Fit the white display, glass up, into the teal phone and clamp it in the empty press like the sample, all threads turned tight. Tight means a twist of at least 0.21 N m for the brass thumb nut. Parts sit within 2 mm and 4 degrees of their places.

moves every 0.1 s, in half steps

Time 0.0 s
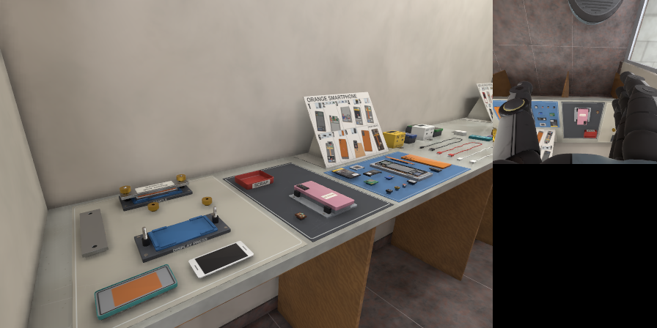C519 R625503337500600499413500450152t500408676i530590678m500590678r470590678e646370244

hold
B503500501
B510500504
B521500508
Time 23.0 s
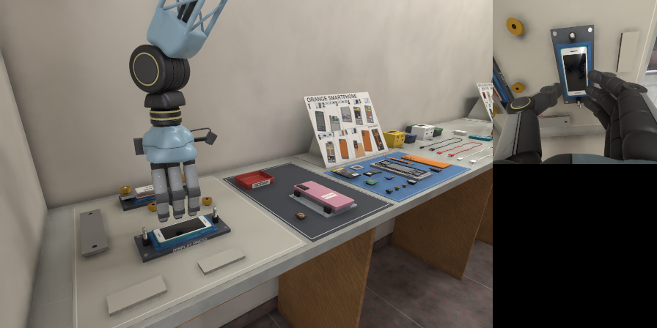C519 R459569380500600499534499406038t500468676i530531678m500530678r470530678e529414347

R395494502499578499500t500502500i500498500m500498500r500498500e422534458
R388500504500582500500t500505499i500498499m500497499r500497499
R387500505500584500500t500498501i500500501m500500501r500501500
R387500505500584500500t500498501
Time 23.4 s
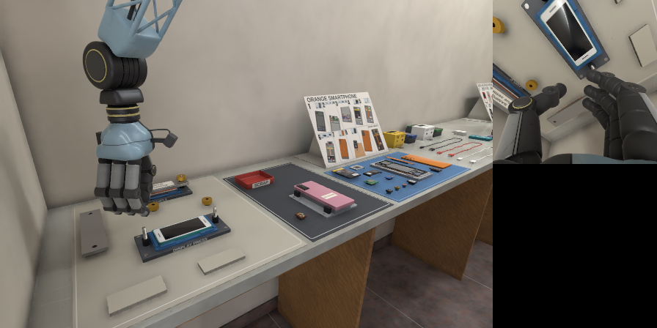C519 R437568381501600498478499402031t500472675i530528677m500527678r470527677e513423340

R388500504500584500500i500500501
R393502502503582500500
R407514501503572500500
R426530501501560501500
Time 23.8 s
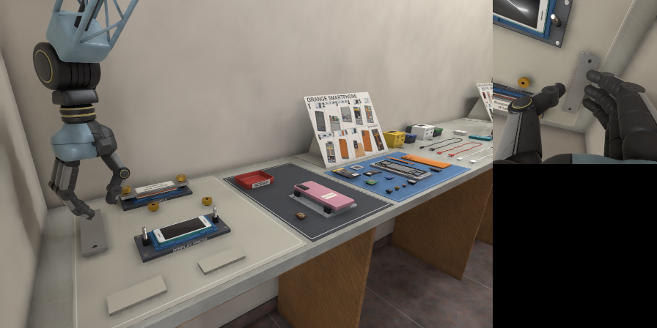C519 R415569381501600499429500430034t500470676i530528678m500528678r470528678e498438332

R458548502501542501500
R482556502501526501500
R497550500
R501536501
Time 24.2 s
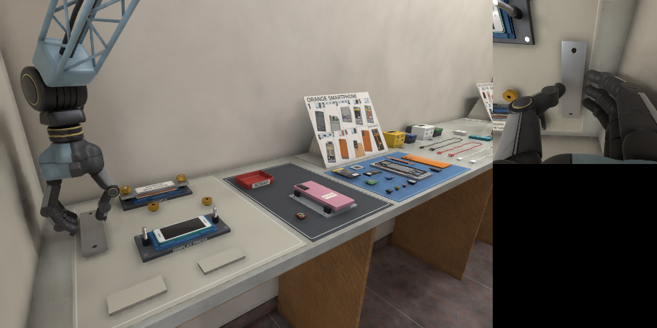C519 R409578382501600499415500447034t500470676i530528678m500528678r470528678e493450331

R501518501
R501510501
hold
R503504500
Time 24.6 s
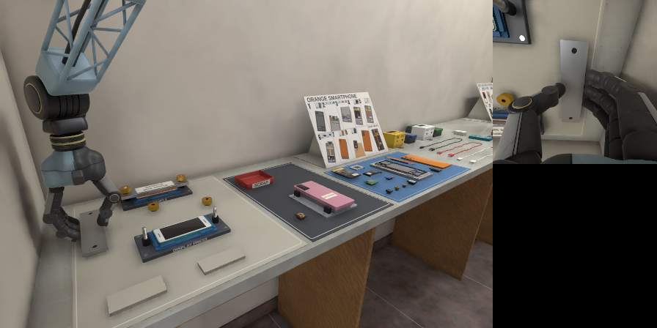C519 R409582382501600499415500447034t500470676i530528678m500528678r470528678e492451331

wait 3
R500500500
hold
hold
R500502506500502500500
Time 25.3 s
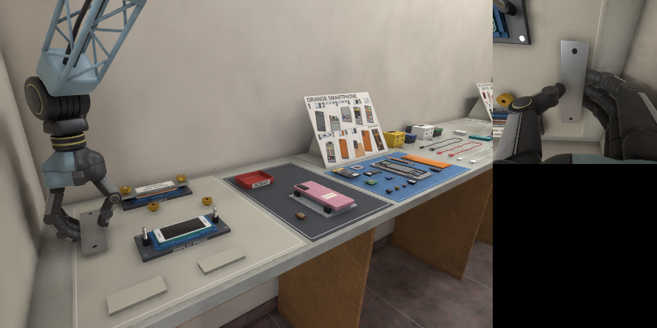C519 R409582382501600499415500447034t500470676i530528678m500528678r470528678e493451331

R500506508
R500510508500502500500
R500510506
R500504503
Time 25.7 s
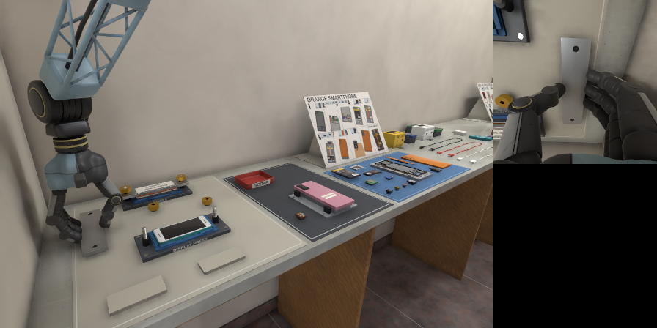C519 R409584383501600499415500448034t500470676i530528678m500528678r470528678e492453332

hold
Rt500502500i500498500m500499500r500499501
Rt500505500i500494500r500496501
hold
Rt500505500i500500499r500500499
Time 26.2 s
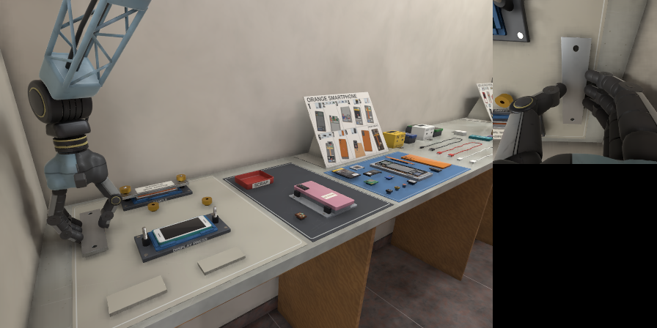C519 R409584383501600499415500448032t500472676i530526679m500528679r470527679e492453332

Rt500505500r500501499
Rt500505500i500502500
Rt500505500
Rt500505500
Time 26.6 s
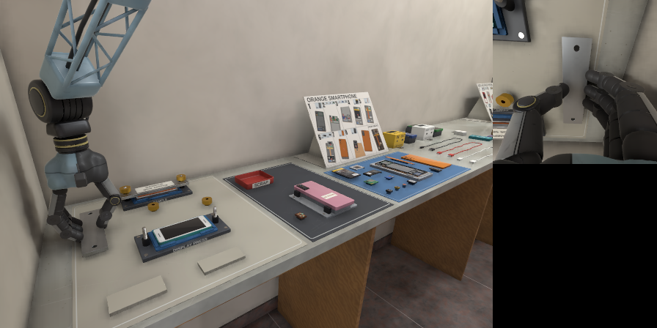C519 R410583383501600499415500448026t500478676i530527678m500527678r470527678e492453332

Rt500505500
Rt500503499i500497499m500497499r500498500
Rt500507497i500495499m500495499r500496500
Rt500511495i500494498m500493498r500494499
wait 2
R499494499
